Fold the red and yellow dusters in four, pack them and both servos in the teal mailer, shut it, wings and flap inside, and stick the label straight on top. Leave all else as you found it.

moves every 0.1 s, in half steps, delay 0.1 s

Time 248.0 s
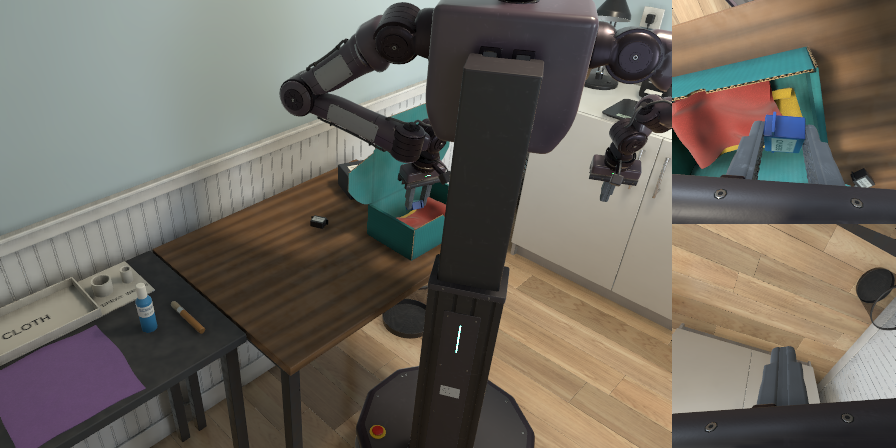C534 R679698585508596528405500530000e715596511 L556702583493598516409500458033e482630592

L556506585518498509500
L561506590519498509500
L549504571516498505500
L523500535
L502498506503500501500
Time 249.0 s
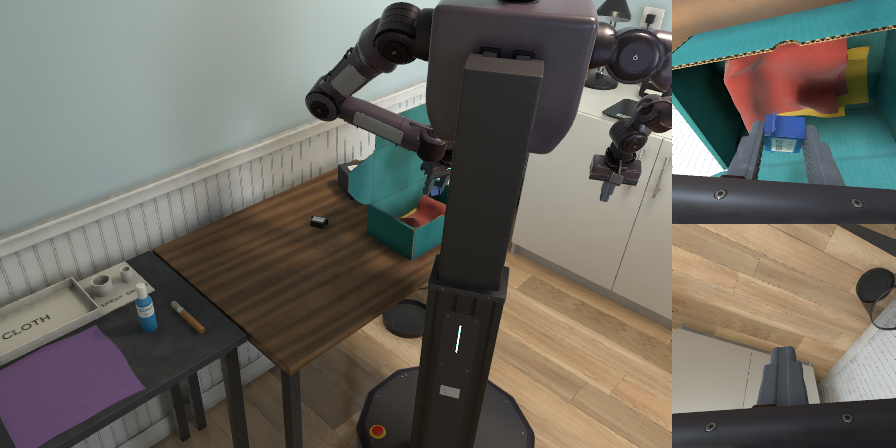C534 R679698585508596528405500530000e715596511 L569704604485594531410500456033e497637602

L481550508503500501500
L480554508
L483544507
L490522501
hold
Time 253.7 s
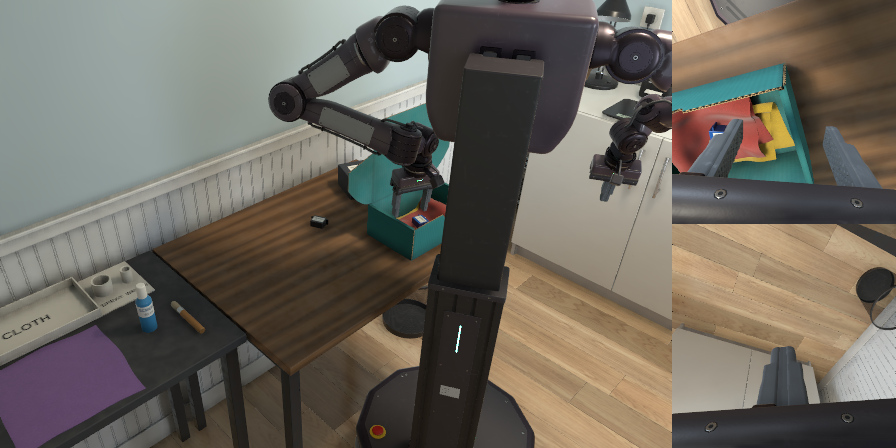C534 R679698585508596528405500530000e715596511 L550703574496599511407500463072e476628579

L474506470496508499500e460448433
L471508467496512499500e464440465
L472506465495514497500e474440489
L472506465495514497500e481448506
L461512454495520497500
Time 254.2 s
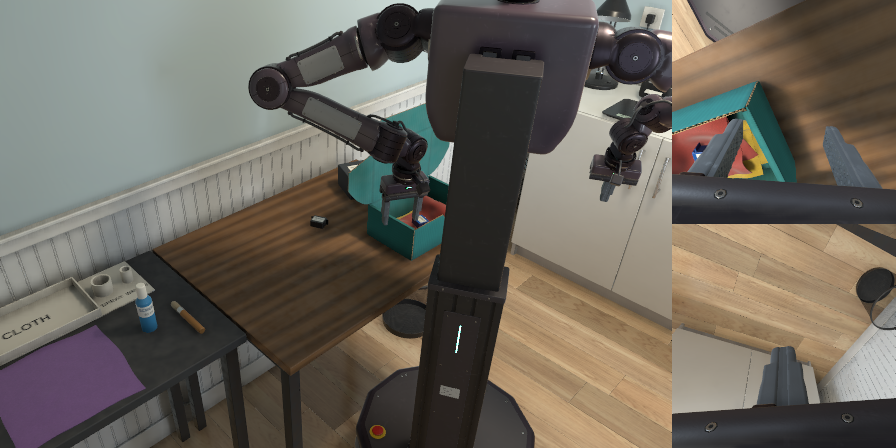C534 R679698585508596528405500530000e715597511 L543705566497600507404499473072e467615565

L442518442495528497500
L426516450495530497500
L417514469497528499500
L407512489500528500500
L399512506504526499500
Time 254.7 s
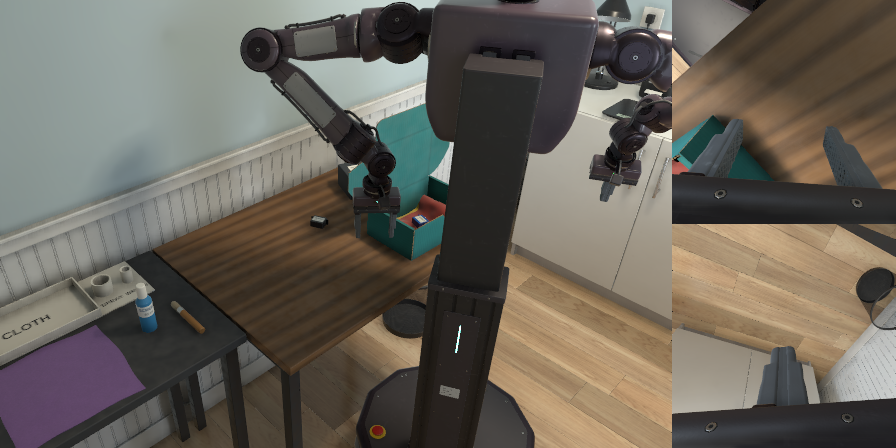C534 R679698585508596528405500530000e715597511 L525709555500600504400500498072e463599576

L398510515504524499500
L398508517504524501500
L405508523506524500500
L416508532508522498500
L431508547508516500500
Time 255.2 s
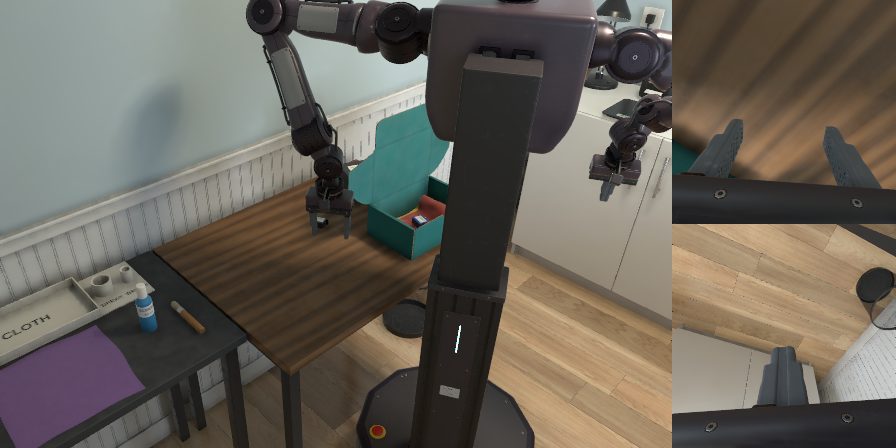C534 R679698585508596528405500530000e715597511 L497712560502600508402501522072e466584590

L446508561510514499500
L464506574511510496500
L478504586511506496500
L490504597511504496500
L498504603513504496500
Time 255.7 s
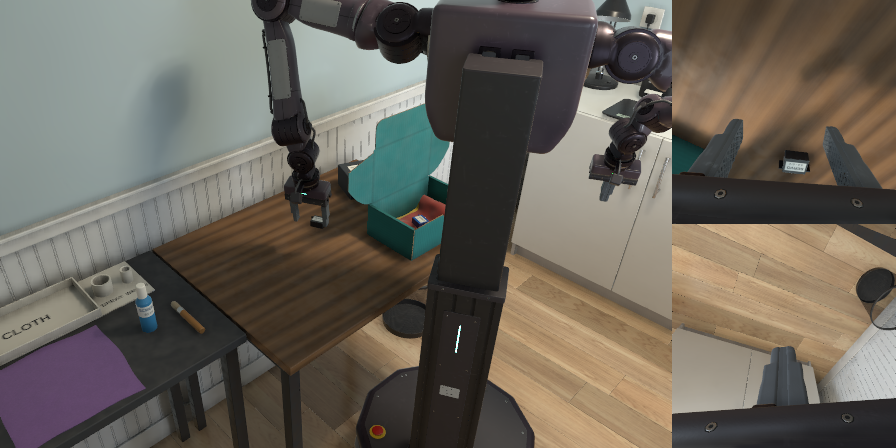C534 R679698585508596528405500530000e715597511 L486714581506598518405500532072e468577595

L503504606513502496500
L503502604513502496500
L502500568510502497500
L501498525
hold
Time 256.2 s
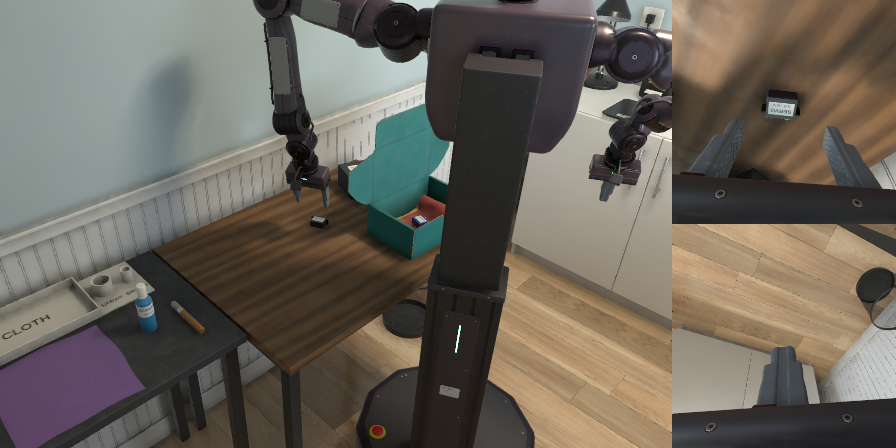C534 R679698585508596528405500530000e715596511 L486715605510596527406500534072e469574596

hold
hold
L499500498
L500510500
L506536505
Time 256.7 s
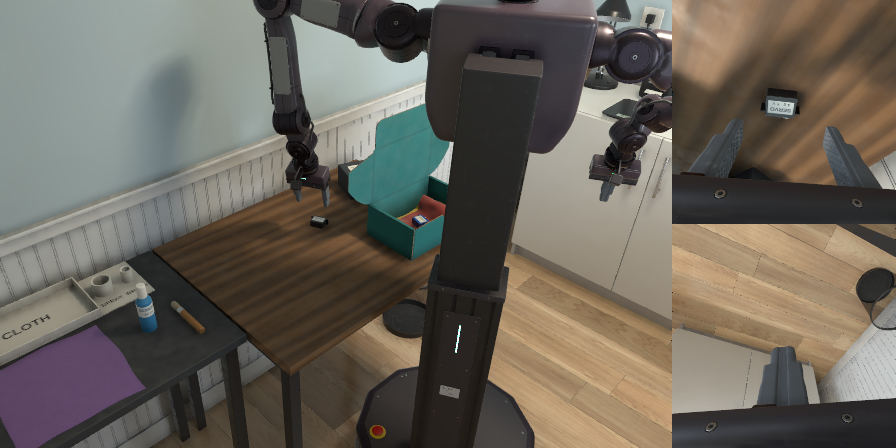C534 R679698585508596528405500530000e715596511 L486715605510596528406500534072e469574596

L509556510
L507558510
L507552508
L505544509
L505538509
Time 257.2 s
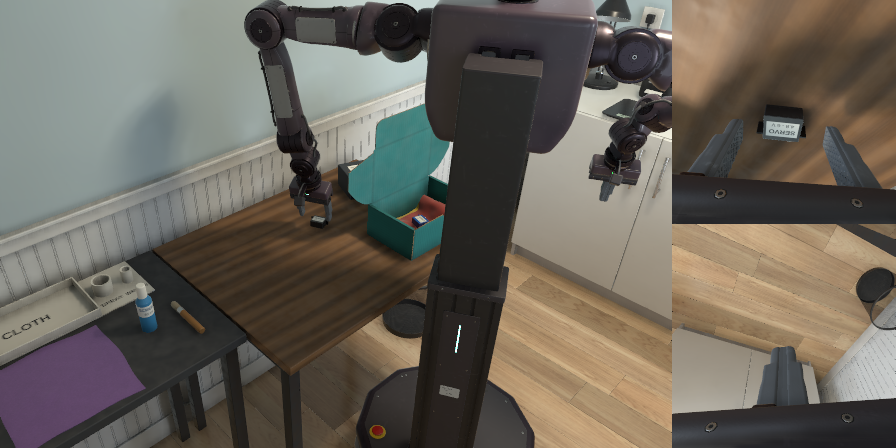C534 R679698585508596528405500530000e715596511 L488729608510596528406501534072e465587588

L504534507
L503528503
L501514502
hold
hold
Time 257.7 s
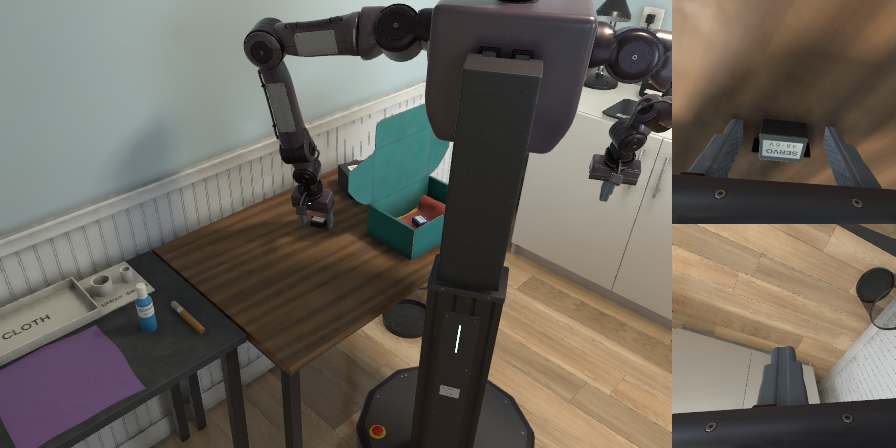C534 R679698585508596528405500530000e715597511 L489736610510596528406500534072e464597582

L501498497500500500460
L501498497500500500460
L499500498500500500460
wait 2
L499498498501500502460
L501498497501500502460
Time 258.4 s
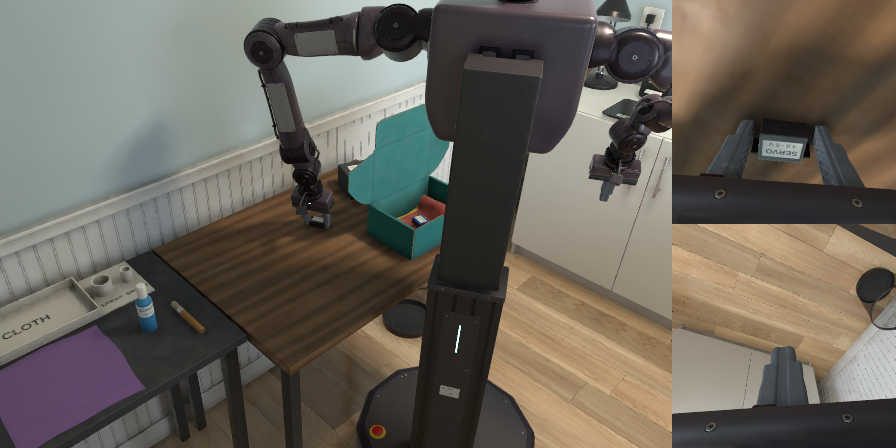C534 R679698585508596528405500530000e715597511 L489736610510596527406500534046e464597582

L501498497500500500490
L499486498502500499490
L497458499502500499490
L501434497
L502426499
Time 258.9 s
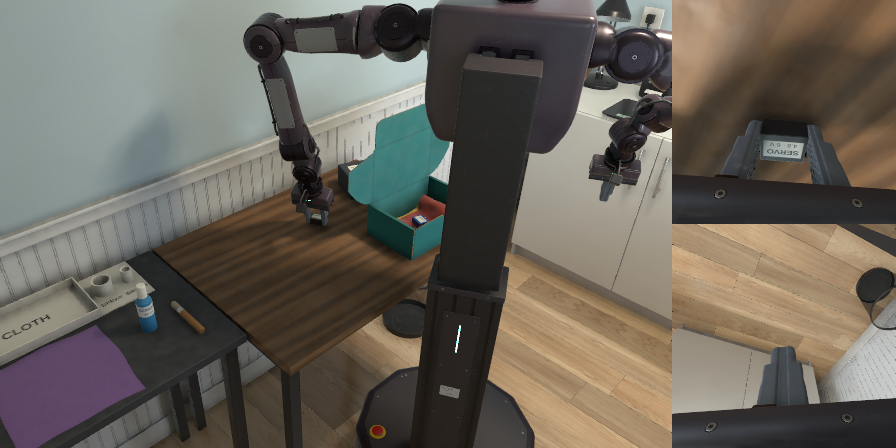C534 R679698585509596528405500530000e715597511 L489732609510595528406500534039e464592585

L501438497
L501468497
L499492498500500500500
hold
hold
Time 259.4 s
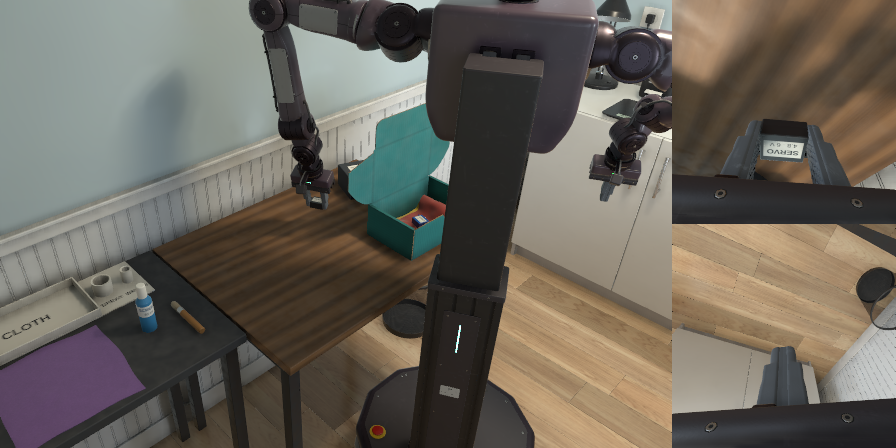C534 R679698585508596528405500530000e715596511 L489720609510596528406500534039e467579593

hold
L502498499
hold
hold
hold
B500499501
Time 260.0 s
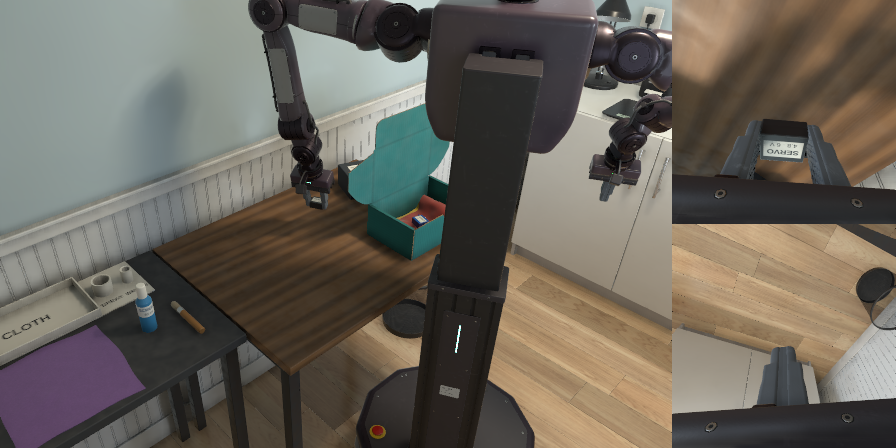C534 R679698585508596528405500530000e715596511 L489720610510596528406500534039e467579593

B498497507
B496494516
B494490525
B493485534
B491482543
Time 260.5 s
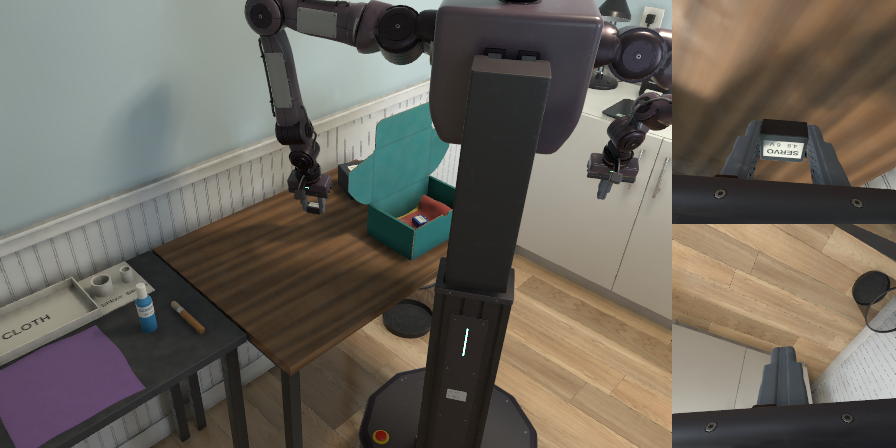C534 R678698588507596529403500524000e718596515 L487720601508596528404500528039e466579585

B489479550
B488476557
B487473563
B486471569
B485469573
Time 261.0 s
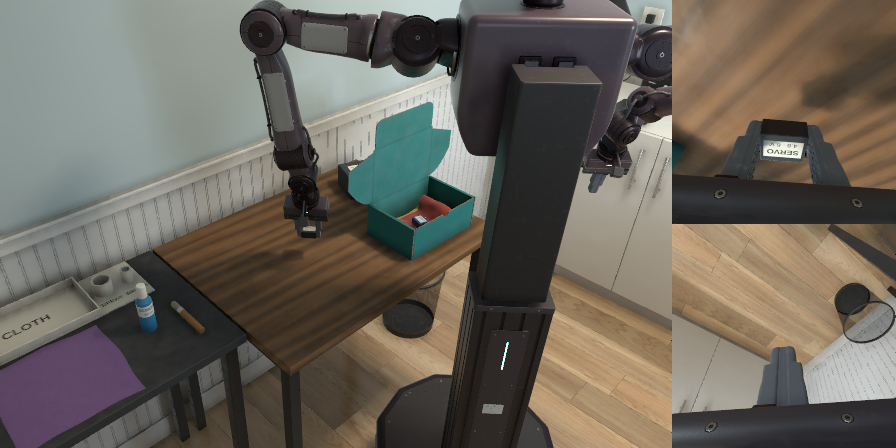C534 R675698597501596529400500503000e729596533 L485720569502596529400500507039e468579551

B485467576
B484467578
B484466579
B484466580
B485467579
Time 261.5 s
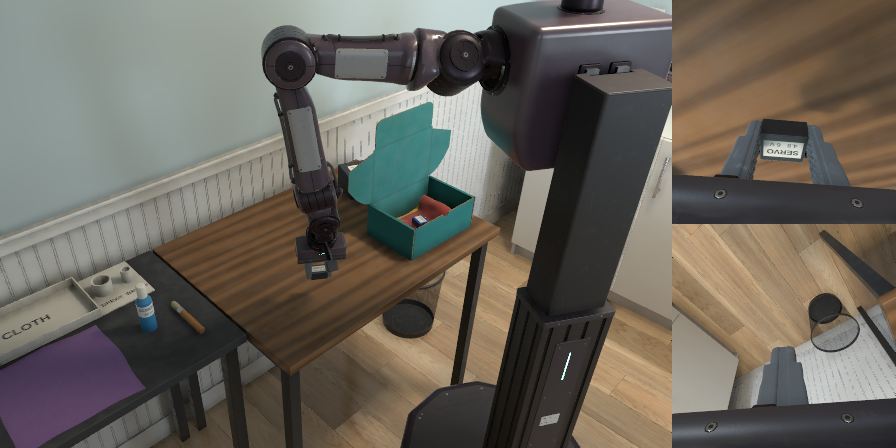C534 R667698608492596528404500473000e738597563 L495720525493596529403500477039e483579504

B485468576
B485469572
B486471568
B487473563
B488476557
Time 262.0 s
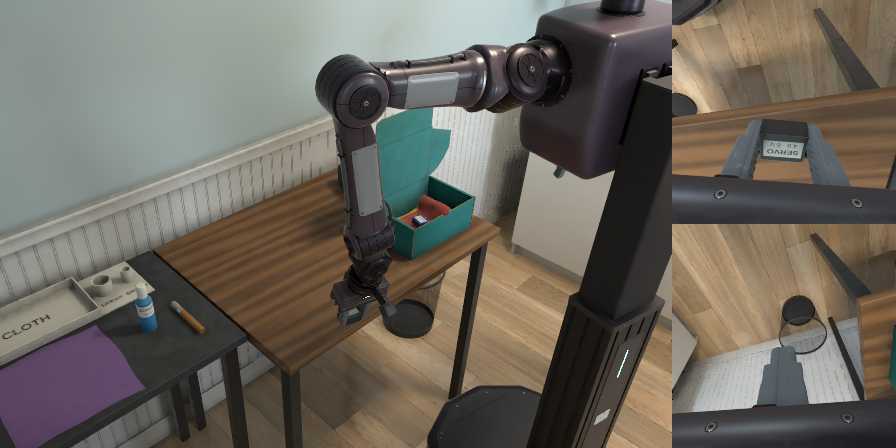C534 R657698617484596525415500447000e737597593 L515720489485596526413500451039e510579464

B490479549
B491483542
B493486534
B495490525
B496494515
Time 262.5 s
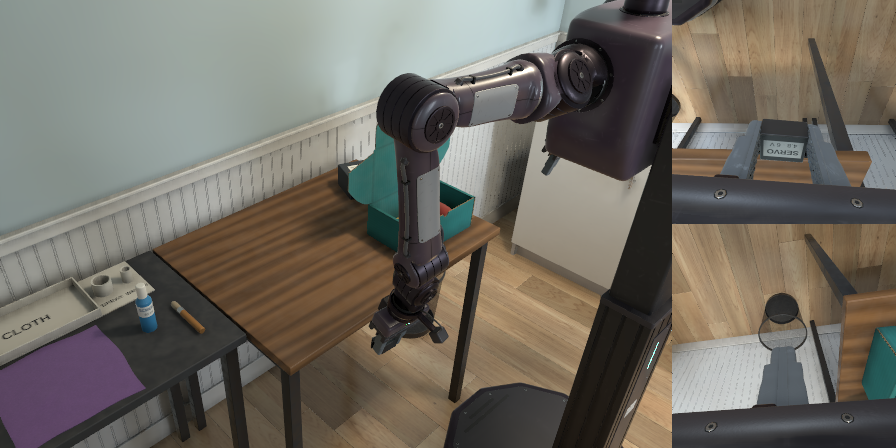C534 R650698620480596522425500434000e733597612 L531720470481596523422500437039e532580444

B498497507
hold
hold
L507488542
L513478586
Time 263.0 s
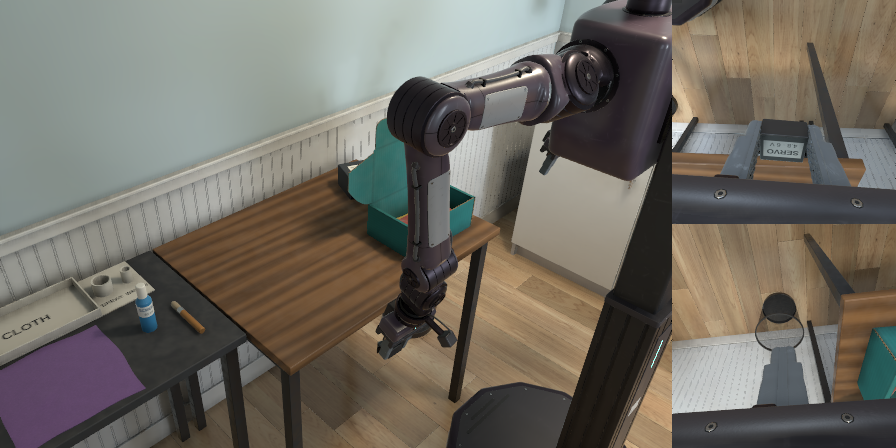C534 R649698620480596521426500432000e732597615 L533720469481596522424500435039e536579441

L517472603500498500500
L517472603
L515474601
L515474601
L517474600
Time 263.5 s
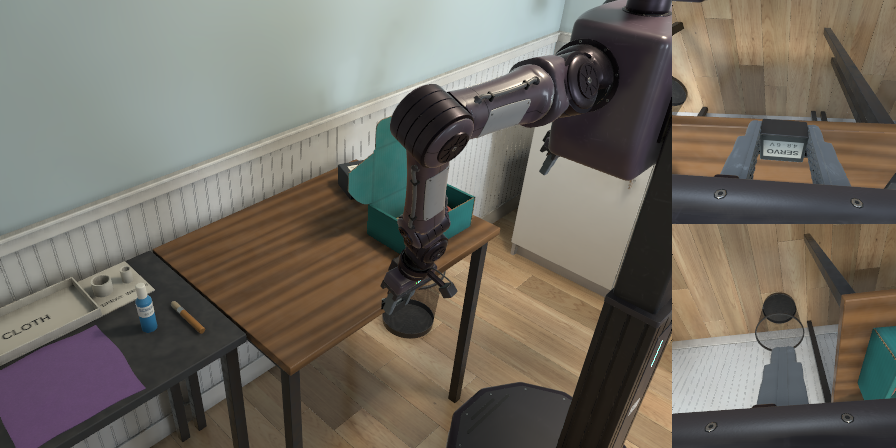C534 R649698620480596521426500432000e732596615 L537713498481596522424500435039e537583439

L515474598500498500500
L515476598
L517478600
L518480598499498501500
L521482598
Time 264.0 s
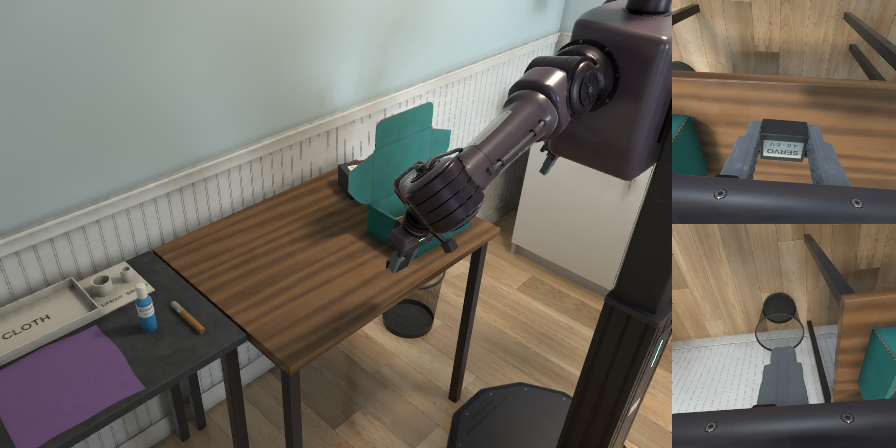C534 R649698620480596521426500432000e732596615 L540707526480595522425500434039e544609437

L524484598497500503500
L526486598494500503500
L529490598496500504500
L531492594496500504500
L527494577496502504500e496530613
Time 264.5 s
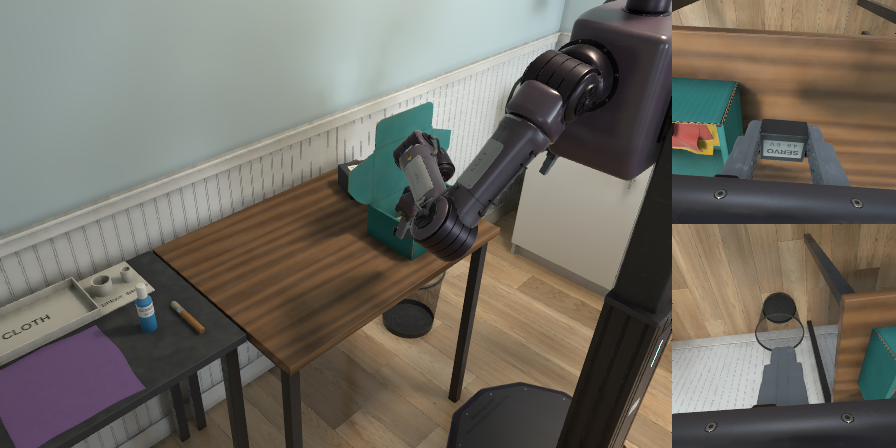C534 R649698621480596521426500432000e732596615 L547703553477595519426495433039e551640462

L524496560496502504500e447476598
L517498549497500503500e430446591
L517498549497500503500e440440597
L524496566496500504500e458438622
L527496582495500506500e483440639
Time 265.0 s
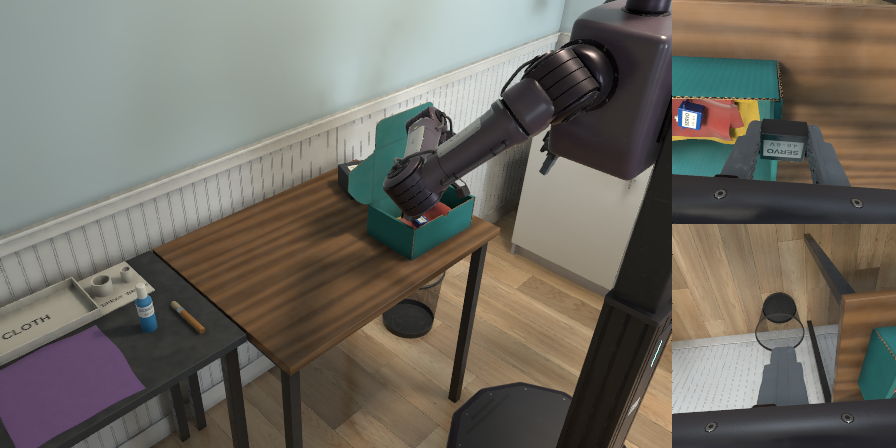C534 R649698620480596521426500432000e732596615 L553703571473595516426490434039e540636490

L525502585495500506500e513460624
L521512577496500504500e532484595
L509530558497500503500
L496548540
L485566522
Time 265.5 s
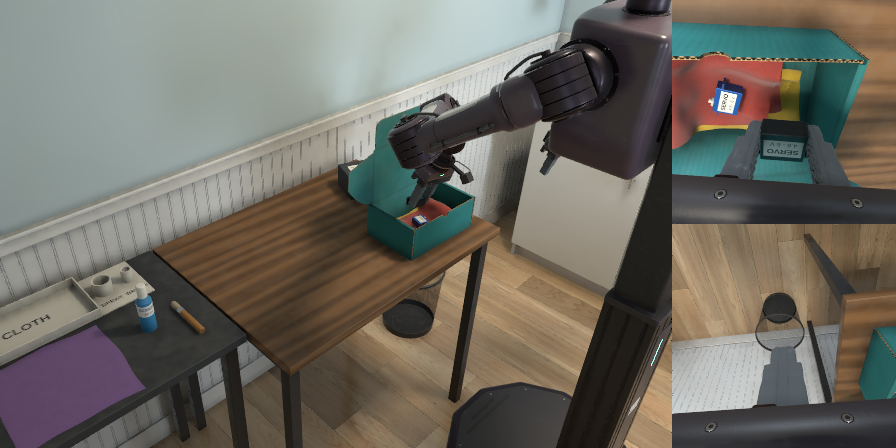C534 R650698621480596521426499432000e732596615 L557708592469594511427483434039e543627519

L481574512
L482572508
L485564505
L490558499e516508509
L494548495501500501516e513506509
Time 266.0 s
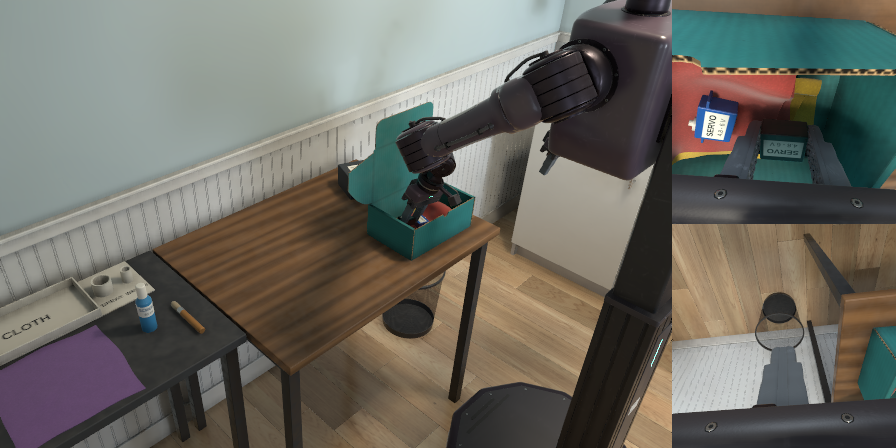C534 R649698621480596521426500432000e732596615 L553727596469594511427483434039e548631522

L497526494
hold
hold
hold
hold
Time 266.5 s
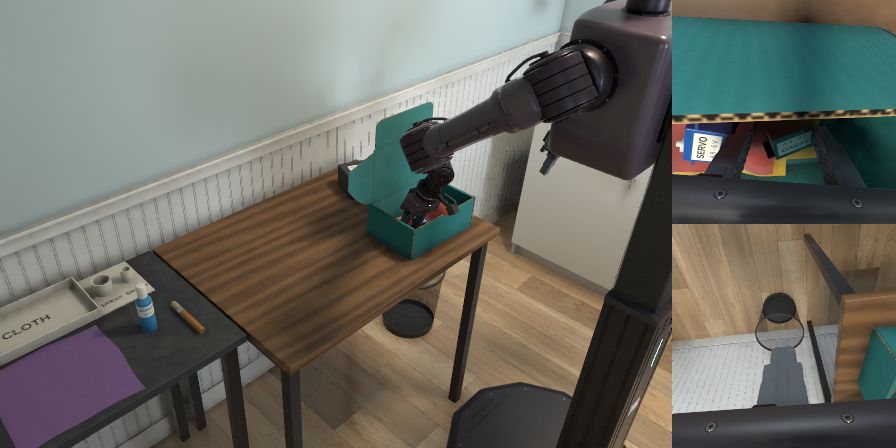C534 R649698620480596521426500432000e732596615 L552732596468594511427483434055e550632523

hold
hold
L501498496
hold
L501488496
L508456494
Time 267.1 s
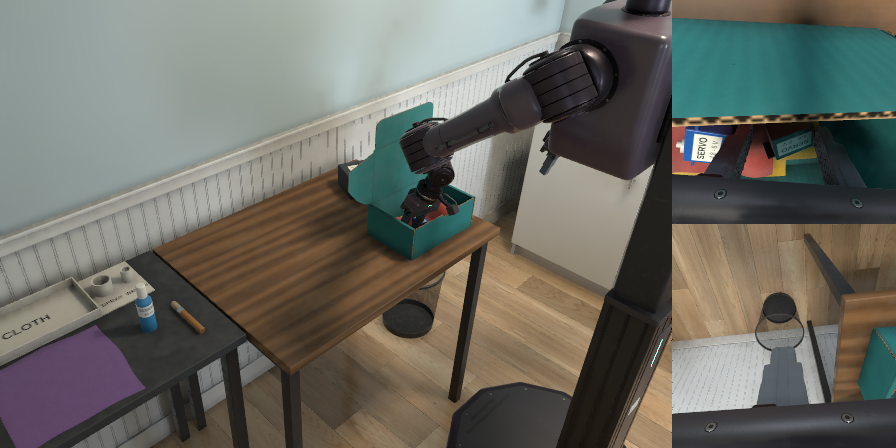C534 R649698621480596521426500432000e732596615 L552732595468594511427483434055e550632523

L515426492
L519412488
L522410485e489484500
L522410485e492482509
L522416488e487464523
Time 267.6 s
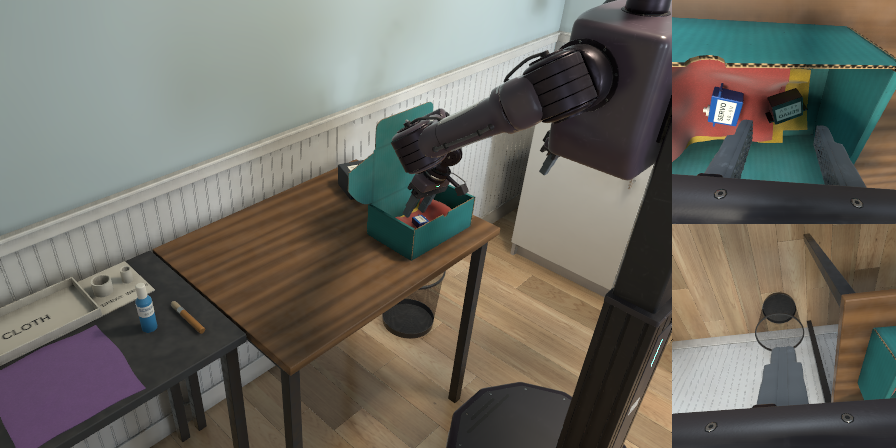C534 R649698621480596521426500432000e732596615 L557713593468594512427484434055e545629520

L512448492e487462526
L503482494
hold
hold
hold
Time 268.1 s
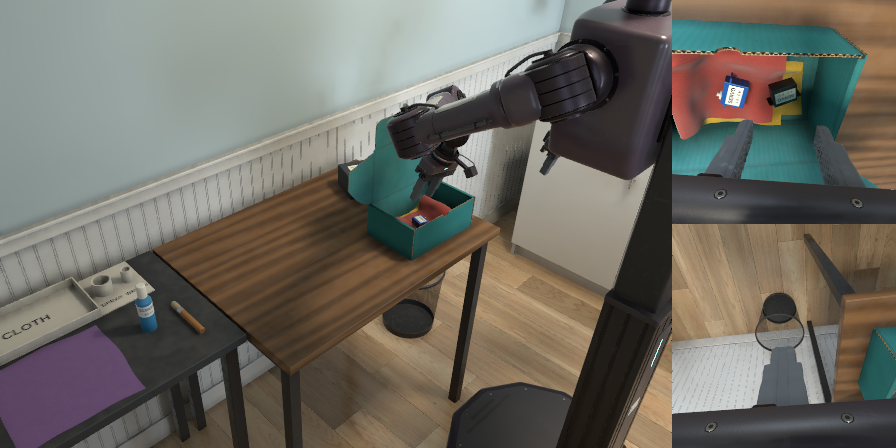C534 R649698621480596521426499432000e732596615 L560702592468594512427483434055e543623523

hold
hold
hold
hold
R475492512500486506540 L490502496504512490505
R449488529499472510540 L481504496506524481500
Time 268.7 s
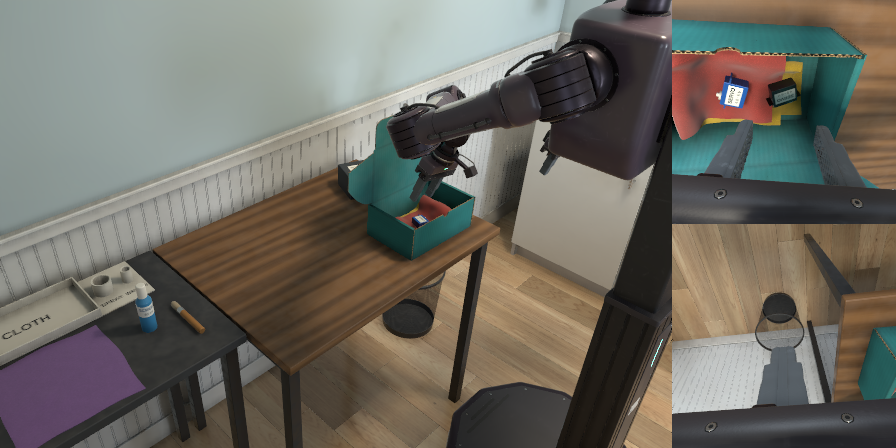C534 R649698621479596521427499431000e732596615 L560702592469594512426484435055e543623523

R442484533499470513540 L474502493511528480500
R443482532499470516540 L471498490512528481500
R448482533499468516540 L470492486511530485500
R452482532501468514537 L468488484509532487500
R453480530502470515500 L465488482511532488500
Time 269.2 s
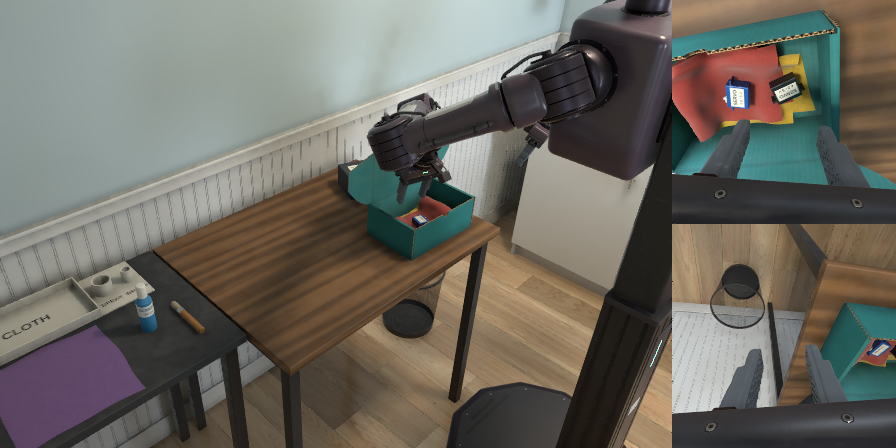C534 R633694631462592511452490413045e730602615 L552702590490596526410502457060e533621505

R454480529502472515500 L462486479512532490500
R456478527503470517500 L459486473512532490500
R456478527502470518500 L458484472512532492500
R460480526502472518500 L459484470514532494500e488474451
R463482526503472517500 L459482470514532494500e490472455
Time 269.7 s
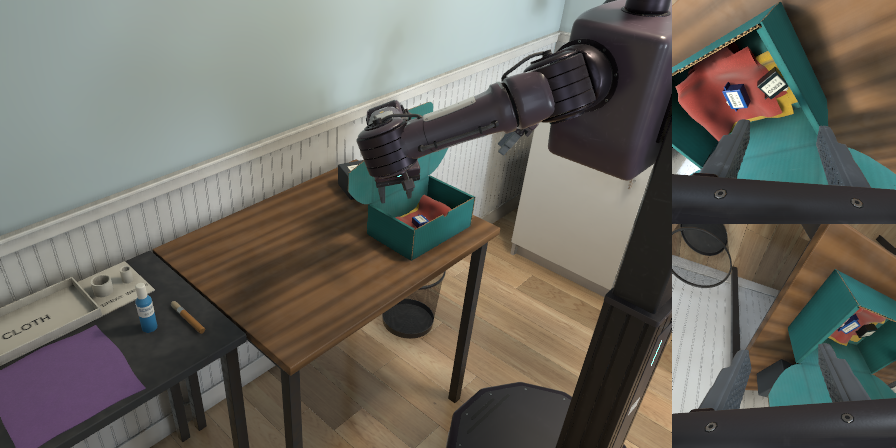C534 R620688639446584499481486403060e727609615 L541698584508593537402514488060e527615488

R466482525503472517500 L458482472515530495500
R467482524502472518500 L458482472517530494500
R467484524504472520500 L459480473517530494500
R468486522504472520500 L458478478520528496500
R470486521505472518500 L460476482522526496500
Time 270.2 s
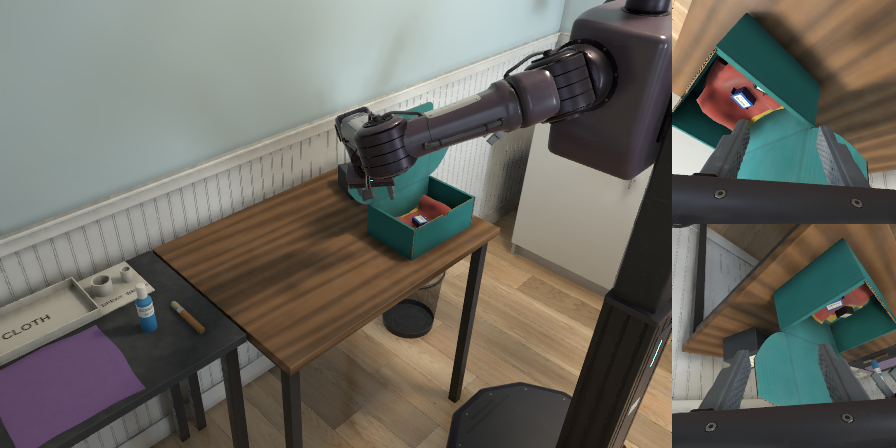C534 R611684647434574485510489401060e719616617 L529693577525585546404518520060e525609476

R470486518505472518500 L461474483524526495500
R470486518502472518500 L461470489525524496500
R468486517502472518500 L463470496527520498500
R465482514504474520500 L465470500530518500500
R465482511503476517500 L465468503533518500500
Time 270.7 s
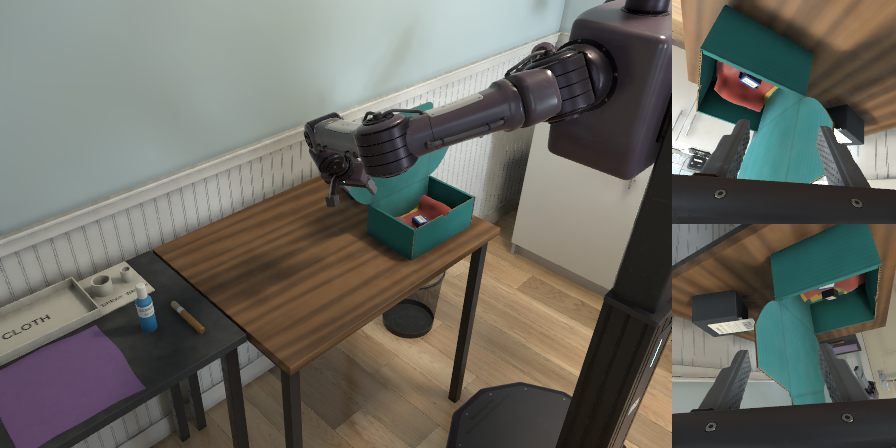C534 R601681652428562468538496408060e706621623 L518686574539572558411513545060e525606472

R479486505502484510500 L466466504533516500500
L471466508528514502500
L485478505517508502500
L497492500
hold
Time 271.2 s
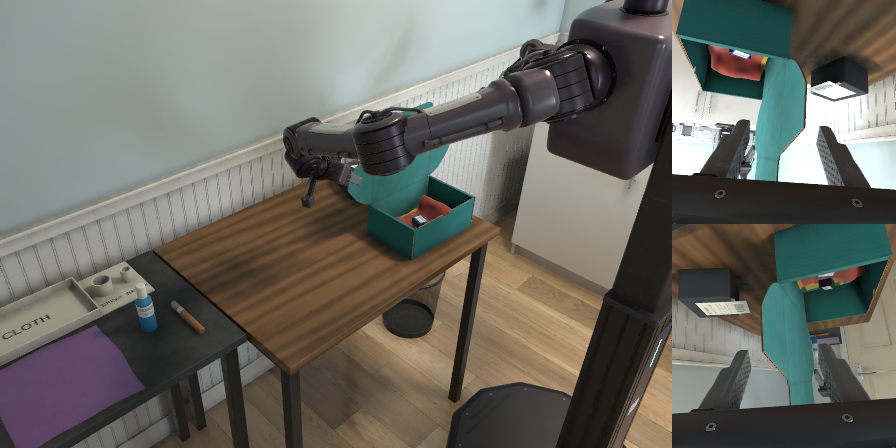C534 R597679654428557462547500412060e697621626 L510678576546557568418500557060e525606473

hold
hold
hold
L503500500
R501498496 L506500500
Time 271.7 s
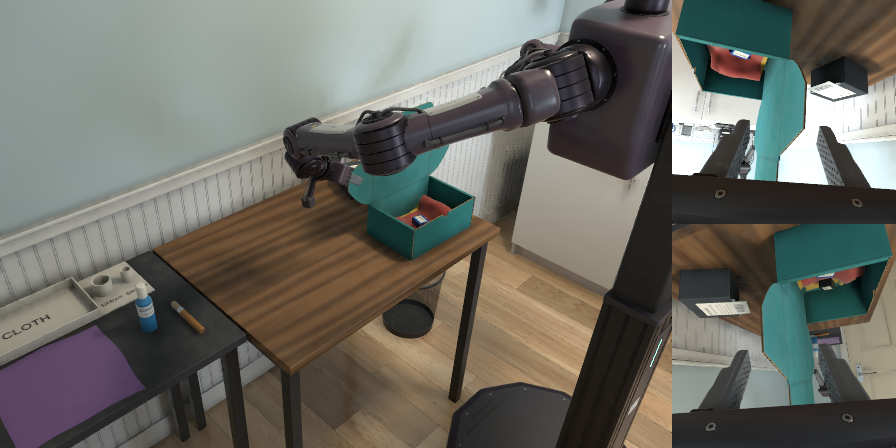C534 R597679654428558462547500411060e697621626 L510679576546558568417500556060e525606473

hold
hold
hold
R483512489 L512512517
R465526482 L521526533
R458532480 L526532540
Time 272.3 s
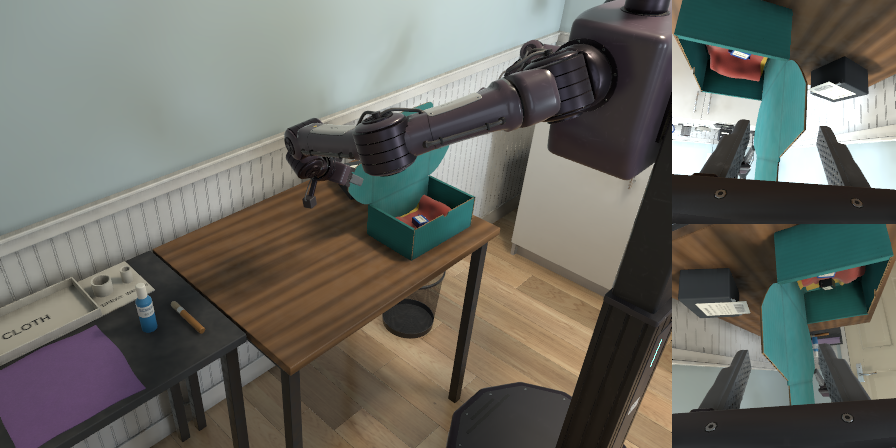C534 R596680653428557462547500411060e696621626 L512680577546558568417500556060e525607474

R457532482501500501500 L526532540
R458532480 L527530539
R462526482 L525526534
R478514488500500500500 L516516521
hold
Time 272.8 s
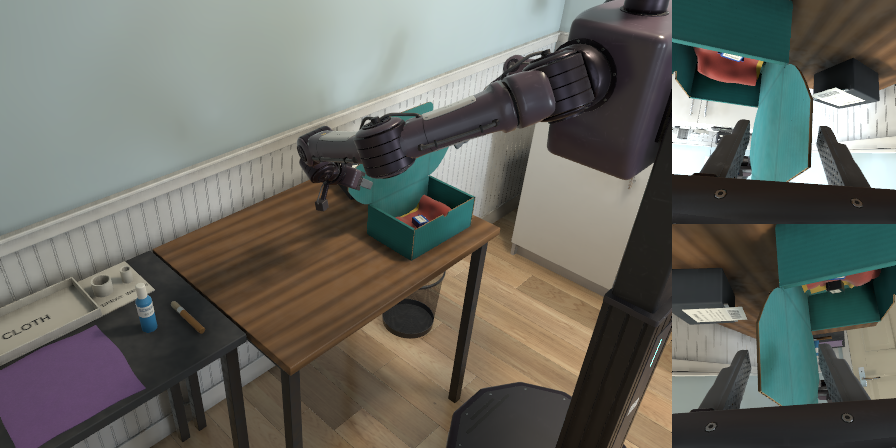C534 R584689648428557462547500412060e687626625 L518689589546558568417500556060e526613484

R503498497
R503498497500500500497 L503496497500498500497
hold
hold
hold
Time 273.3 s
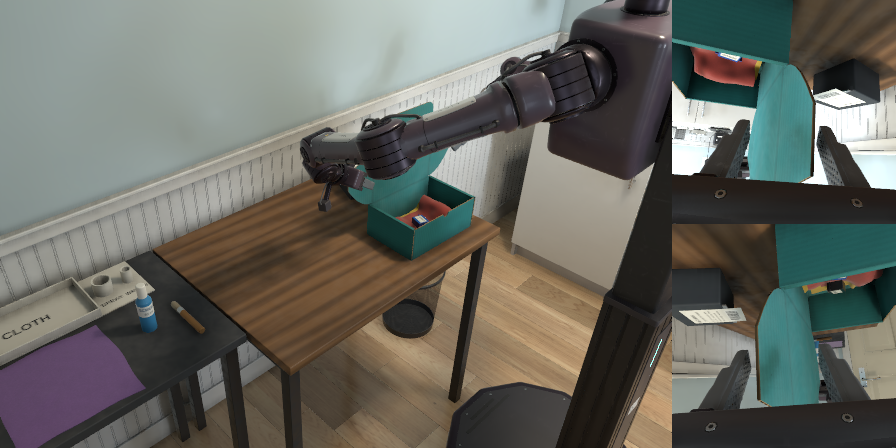C534 R583690648428557461547500412060e685627625 L519690590545558568417500556060e527613484

L501498499500502500497
R503496497500500500497
L504498498500500500497
R503498497500500500497
L501498499501500499497
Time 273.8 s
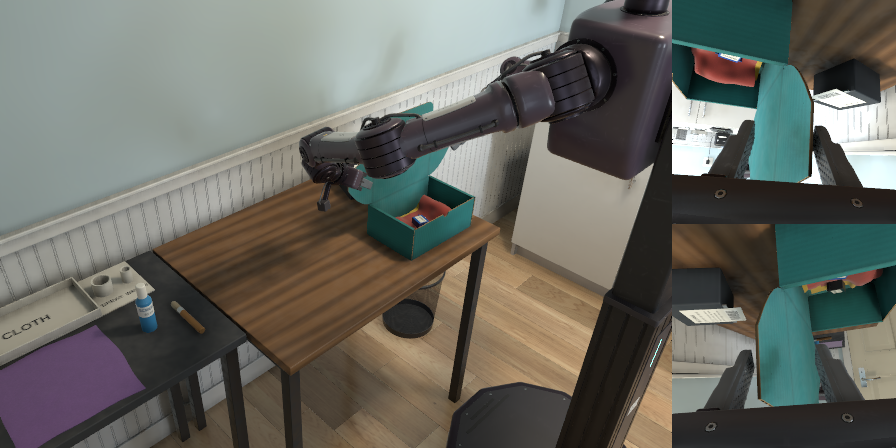C534 R583689648428557461547500412054e686627625 L519690590546558568417500556052e526613485

R501498496501500501497
L503500497500500500497
R501498499500500500497 L503498497
L501498499500500500497
R503498497500500500497
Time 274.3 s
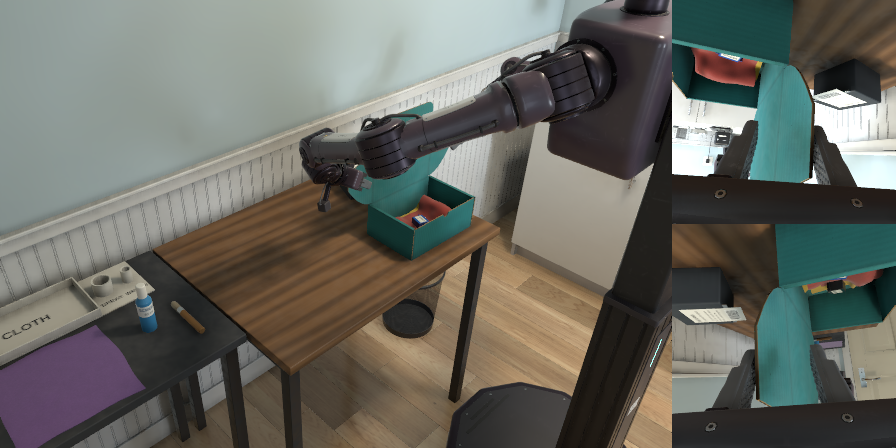C534 R583689648428557461547500412045e686627625 L519690590546557568417500556046e527614485

L504498498501500501497
R501498499500500500497
L503498497500500500497
R503498497500500500497
L501498499500500500497
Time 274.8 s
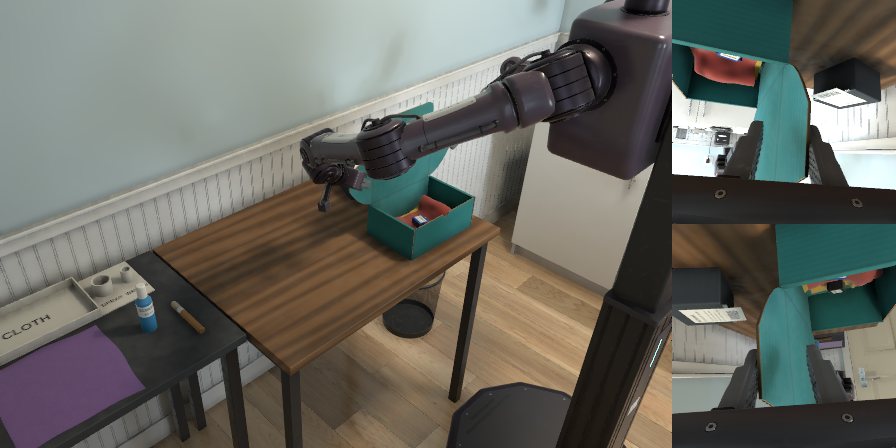C534 R583689648428557461547500412039e685627625 L519690590546557568417500556037e527614484

R501498499500500500497
L501498499500500500497
R501498496500500500497
L503498497500500500497
R503498497500500500497
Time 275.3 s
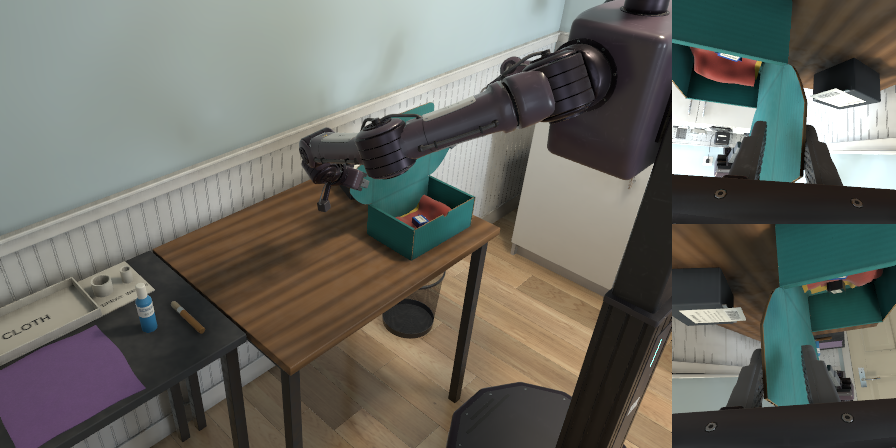C534 R583689648428557461547500412030e685627625 L519690590546557568417500556031e527614485

L503498497500500500497
R501498499501500501497
L501498499500500500497
R503498497500500500497
L503498500500500500497
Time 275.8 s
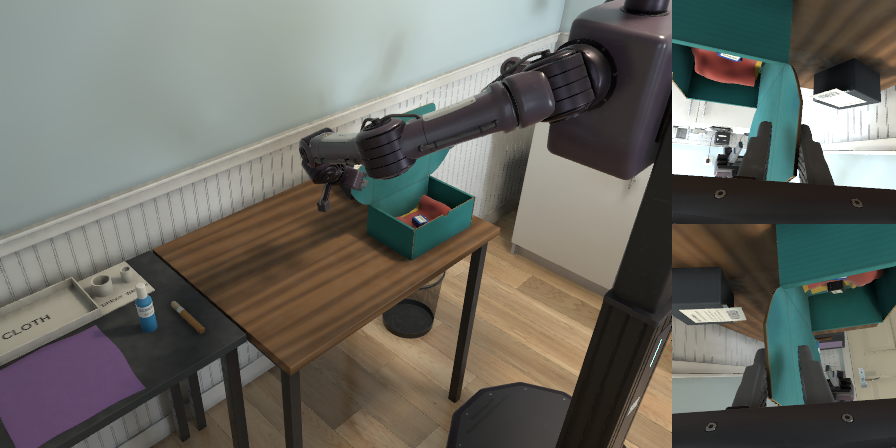C534 R583689648428557461547500412024e686627625 L519690590546557568417500556022e527614485

R503498497500500500497
L503498497500500500497
R503498497500500500497
L503498497500500500497
R500498497500500500497
